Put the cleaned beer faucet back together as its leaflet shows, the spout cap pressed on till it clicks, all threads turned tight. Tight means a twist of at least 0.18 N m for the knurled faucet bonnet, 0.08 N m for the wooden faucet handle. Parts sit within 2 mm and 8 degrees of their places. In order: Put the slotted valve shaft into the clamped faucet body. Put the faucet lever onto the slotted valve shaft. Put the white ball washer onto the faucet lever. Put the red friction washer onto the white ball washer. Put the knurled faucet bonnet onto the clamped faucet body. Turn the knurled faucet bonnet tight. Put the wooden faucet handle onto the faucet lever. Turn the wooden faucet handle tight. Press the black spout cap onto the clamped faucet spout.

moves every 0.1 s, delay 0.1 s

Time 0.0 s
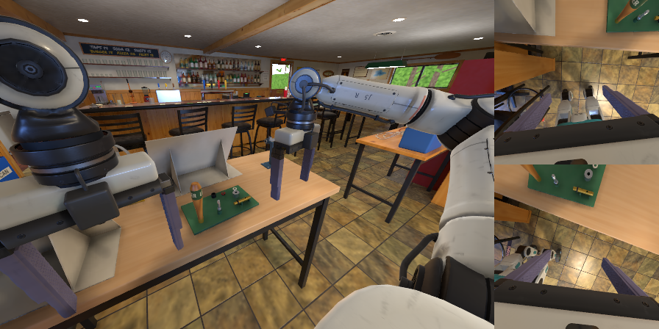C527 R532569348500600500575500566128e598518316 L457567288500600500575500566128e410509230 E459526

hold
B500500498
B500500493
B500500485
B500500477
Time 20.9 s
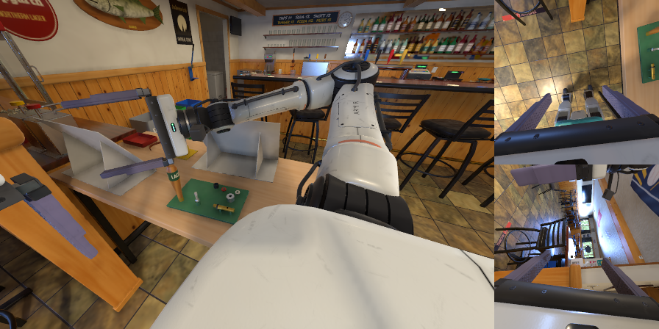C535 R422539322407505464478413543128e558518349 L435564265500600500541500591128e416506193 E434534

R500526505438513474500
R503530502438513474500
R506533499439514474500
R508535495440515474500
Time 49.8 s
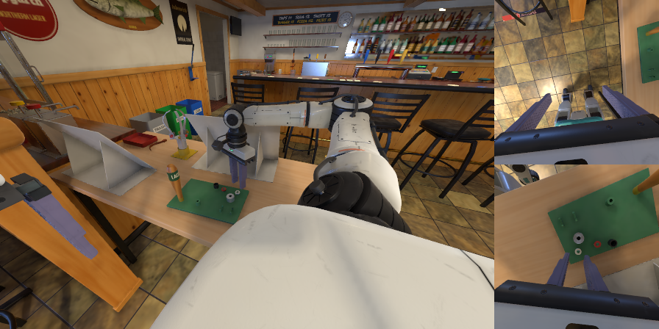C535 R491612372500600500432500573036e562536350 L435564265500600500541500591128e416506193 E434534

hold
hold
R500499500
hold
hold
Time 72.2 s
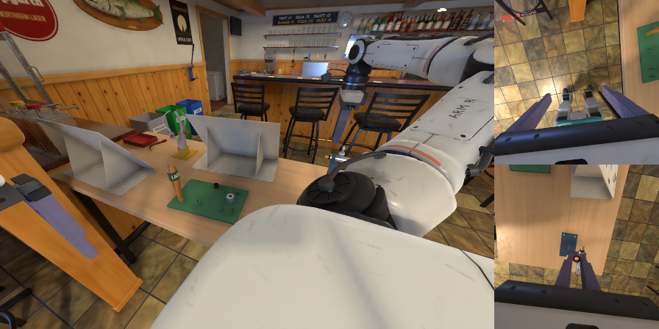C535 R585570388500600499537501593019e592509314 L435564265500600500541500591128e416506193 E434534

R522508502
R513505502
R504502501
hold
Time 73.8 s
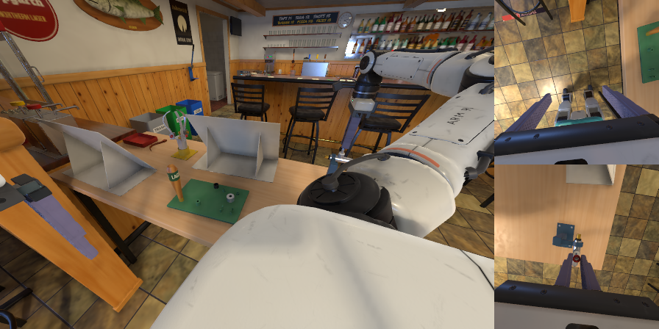C535 R593575388500600500537500593019e593512313 L435564265500600500541500591128e416506193 E434534

hold
hold
hold
R500497501
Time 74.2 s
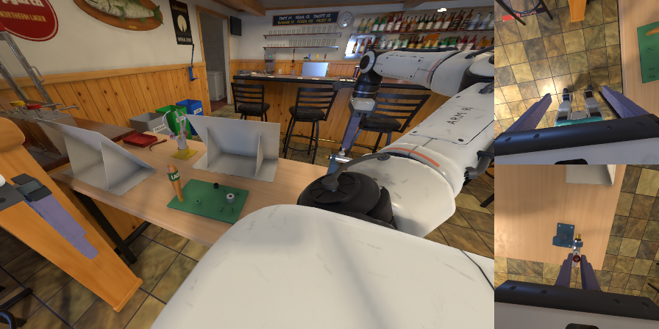C535 R593575388500600500537500593019e593512313 L435564265500600500541500591128e416506193 E434534

R500493501
R500495500
hold
hold
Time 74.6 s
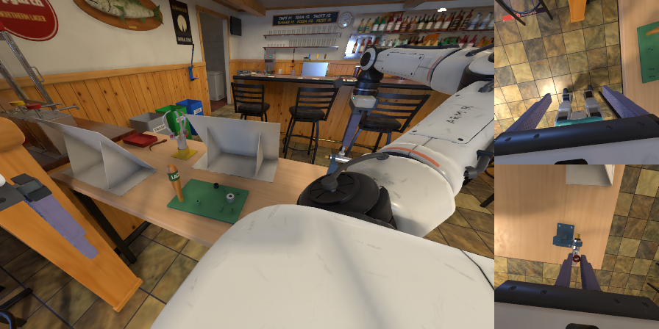C535 R593573388500600500537500593019e593511314 L435564265500600500541500591128e416506193 E434534

hold
R500502499
R500504499
R501505500
R501505500
R500505500
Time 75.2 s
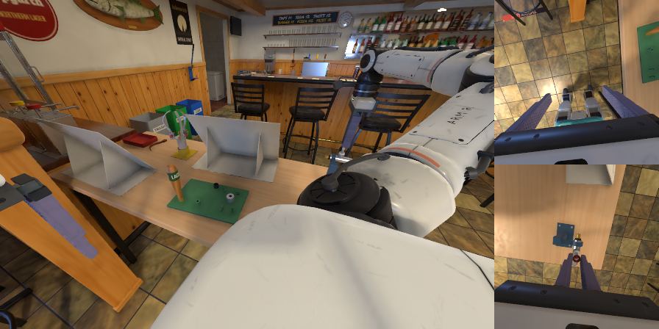C535 R593575388500600500537500593019e593512313 L435564265500600500541500591128e416506193 E434534

R500500500
hold
hold
hold
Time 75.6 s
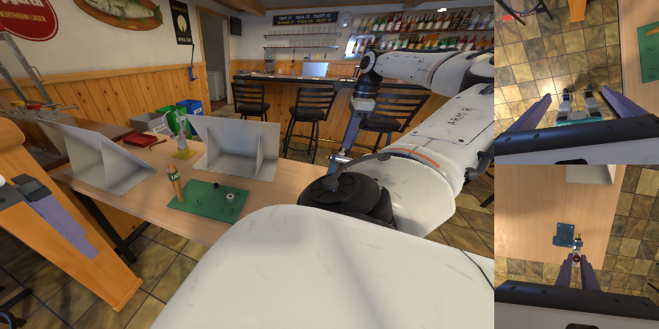C535 R593575388500600500537500593019e593512313 L435564265500600500541500591128e416506193 E434534

hold
hold
R499496501
R499493501501499500500
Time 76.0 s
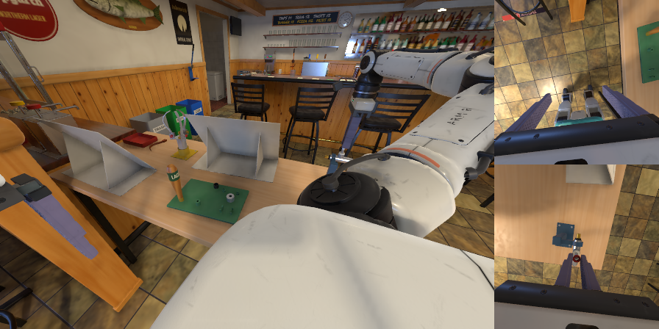C535 R593575388500600500537500593019e593512314 L435564265500600500541500591128e416506193 E434534

R499495500
hold
hold
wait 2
R501502499
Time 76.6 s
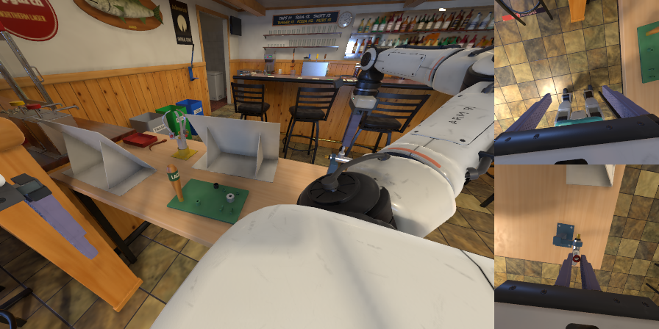C535 R593573388500600501537499593019e593511313 L435564265500600500541500591128e416506193 E434534

R502505499
R501506500500501500500
R500505500
R500505500
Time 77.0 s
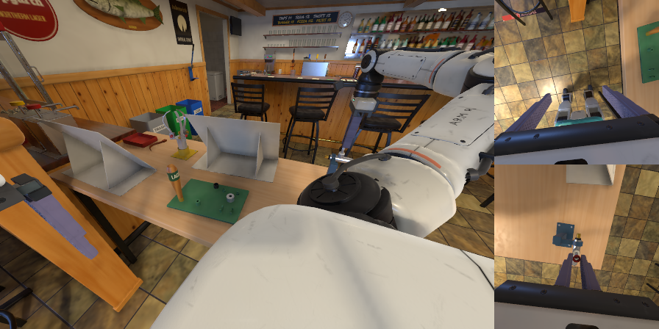C535 R593575388500600500537499593019e594512313 L435564265500600500541500591128e416506193 E434534

R500500500
hold
hold
hold
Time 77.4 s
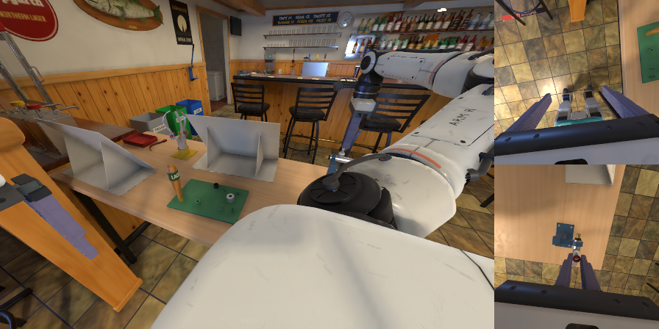C535 R593575388500600500537499593019e594512313 L435564265500600500541500591128e416506193 E434534

hold
hold
R500496501499500500500
R499492501
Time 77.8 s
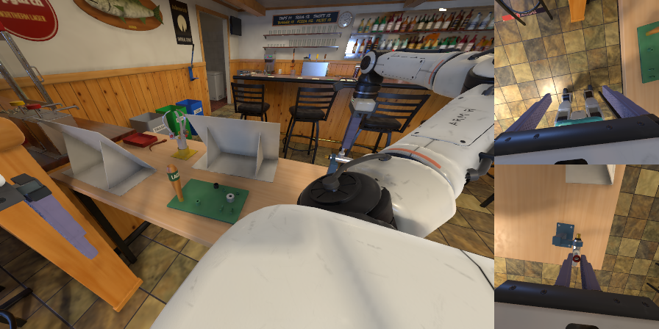C535 R593575388500600500537500593019e593512313 L435564265500600500541500591128e416506193 E434534

R499494501
hold
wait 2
R500501500
R499503500
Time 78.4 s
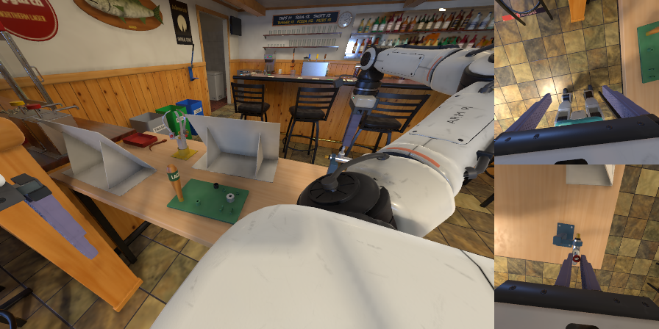C535 R593573388500600500537500593019e593512314 L435564265500600500541500591128e416506193 E434534

R499505500
R499506500
R499505500
R500505500
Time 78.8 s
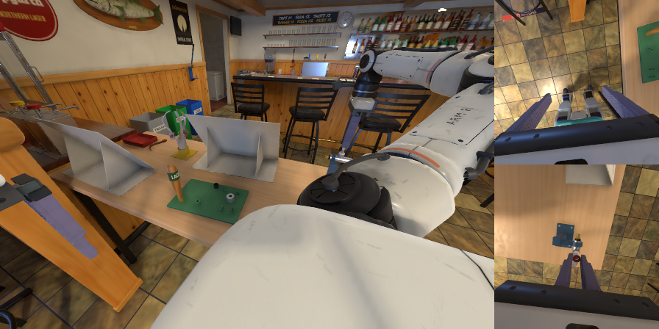C535 R593575388500600500537500593019e593512314 L435564265500600500541500591128e416506193 E434534

R500505500
R500505500
R500505500
R500505500
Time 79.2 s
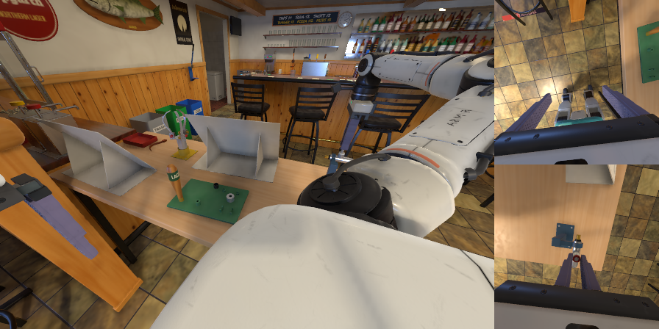C535 R593577388500600500537500593019e594513314 L435564265500600500541500591128e416506193 E434534

R500505500
R500505500
R500505500
R500505500
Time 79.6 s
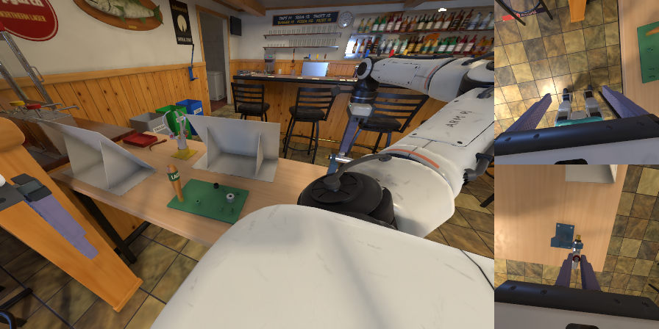C535 R593580388500600500537500593019e594514314 L435564265500600500541500591128e416506193 E434534

R500505500
R500505500
R500504500
hold
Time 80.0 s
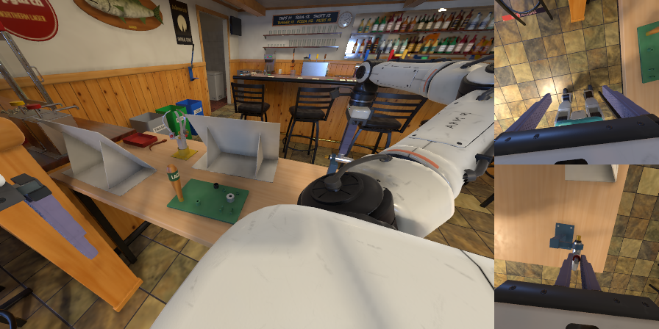C535 R593582388500600500537500593019e595515314 L435564265500600500541500591128e416506193 E434534

hold
R500500500500499501527
hold
R500500500500500500500
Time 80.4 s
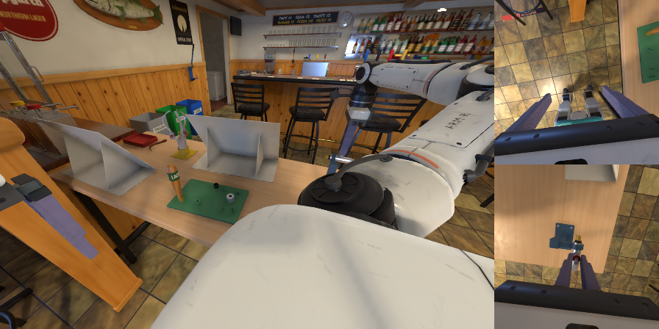C535 R593582388500600500537501593019e595515314 L435564265500600500541500591128e416506193 E434534

hold
hold
hold
R500498500
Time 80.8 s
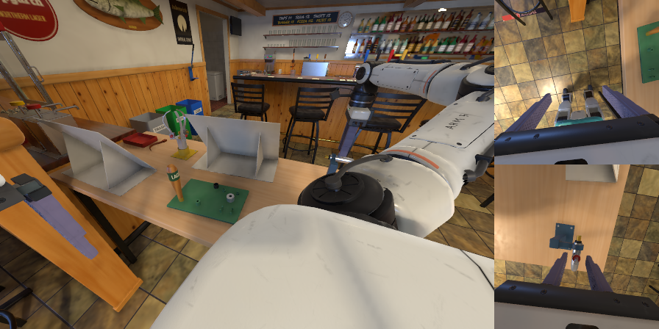C535 R592582388500600500537500593046e595515314 L435564265500600500541500591128e416506193 E434534

R500489500
R499478500
R494475499500499500500
R487480497500497500500
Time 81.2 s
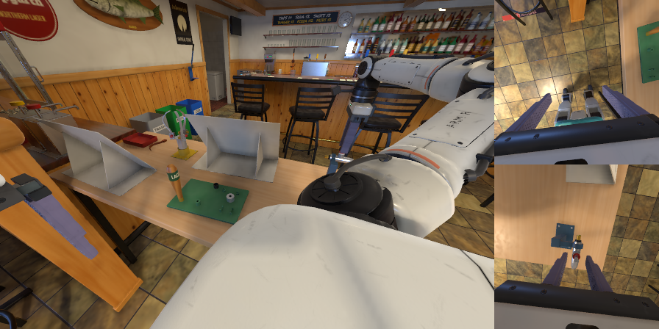C535 R592576388500600500537500593046e593512314 L435564265500600500541500591128e416506193 E434534

R474494494500495500500
R462507491500493500500e500495495
R455513490500491500500
R452515489500490500500
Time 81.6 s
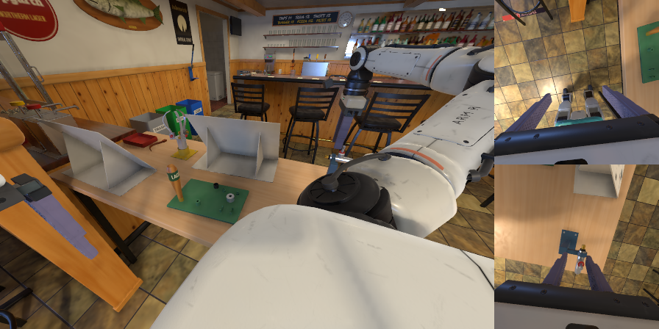C535 R579574385500600500528500596046e593510312 L435564265500600500541500591128e416506193 E434534

R451517489500490501500
R451517489500490501500
R451516489499490501500
R451516489499490501500
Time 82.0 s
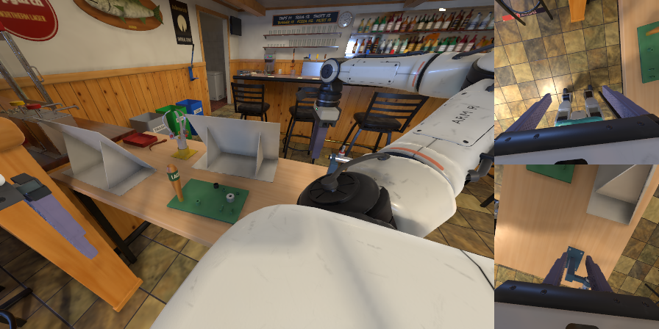C535 R557582380501600500513500599046e592511315 L435564265500600500541500591128e416506193 E434534

R451516489500490501500
R451516489500490501500
R451516489500490501500
R451517489500491501500
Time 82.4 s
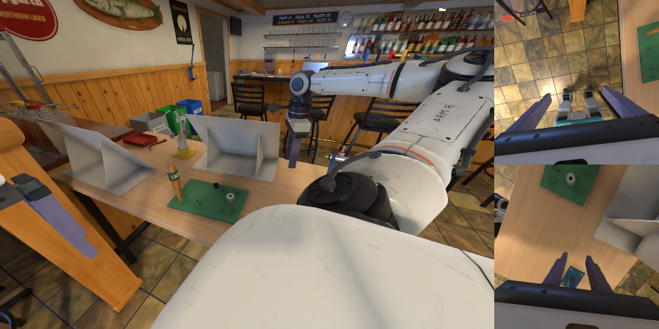C535 R535589375500600500497500600046e587513324 L435564265500600500541500591128e416506193 E434534

R452517489500491500500
R451516488500490500500
R451516489500490501500
R452517490500490501500
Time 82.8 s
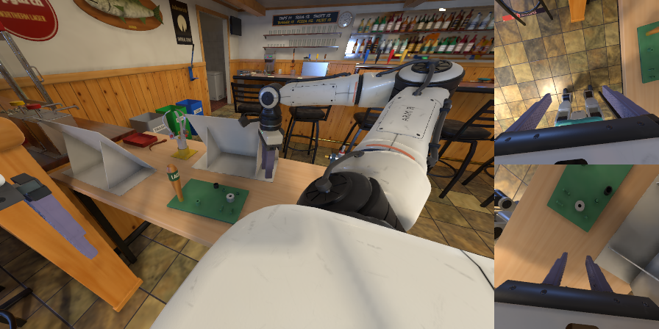C535 R513596370500600500482500598046e577520338 L435564265500600500541500591128e416506193 E434534

R454518490500491501500
R457519490500493501500
R465519492500496500500
R472519494500497500500
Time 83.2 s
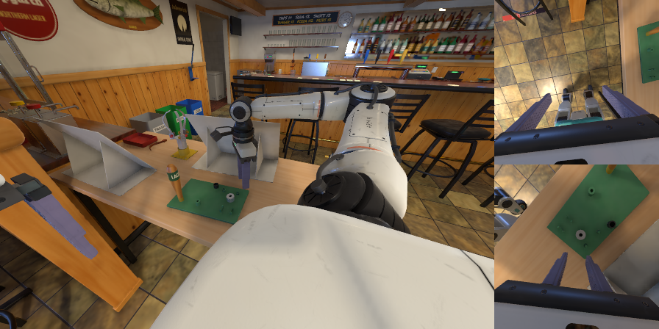C535 R493604365500600500470500595046e564533349 L435564265500600500541500591128e416506193 E434534

R479518495
R484515496
R491508498
hold
